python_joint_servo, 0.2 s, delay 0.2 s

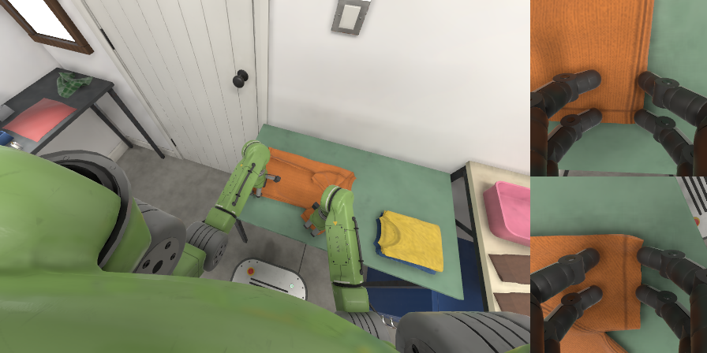R joints -18 -34 48 86 136 125 9, 357 -109 797, 0 0 -100, -82 57 0, 29, tips 18 -22 146, 18 23 146, -18 23 147, -18 -23 147. L joints -6 -26 61 61 40 -118 46, 439 162 799, 0 0 -100, -100 -1 0, 29, tips 18 22 147, 18 -22 147, -18 -22 146, -18 22 146. Torso joints 737. Base. Camera 95 20 1566, 47 15 -87, 30 -95 0
right.servo_j([-0.311, -0.589, 0.835, 1.509, 2.376, 2.180, 0.149])
right.gripper.move(0.029)
right.move_thumb(0.018, -0.022, 0.146)
right.move_index(0.018, 0.023, 0.146)
right.move_middle(-0.018, 0.023, 0.147)
right.move_ring(-0.018, -0.023, 0.147)
left.servo_j([-0.098, -0.452, 1.062, 1.067, 0.700, -2.067, 0.802])
left.gripper.move(0.029)
left.move_thumb(0.018, 0.022, 0.147)
left.move_index(0.018, -0.022, 0.147)
left.move_middle(-0.018, -0.022, 0.146)
left.move_ring(-0.018, 0.022, 0.146)
torso.move(0.737)
base.move(0.000, 0.000, 0.000)

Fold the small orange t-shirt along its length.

right.servo_j([-0.311, -0.588, 0.830, 1.509, 2.380, 2.173, 0.153])
right.move_thumb(0.018, -0.023, 0.146)
right.move_index(0.018, 0.023, 0.147)
left.servo_j([-0.099, -0.451, 1.057, 1.067, 0.696, -2.061, 0.799])
left.gripper.move(0.028)
left.move_index(0.018, -0.022, 0.146)
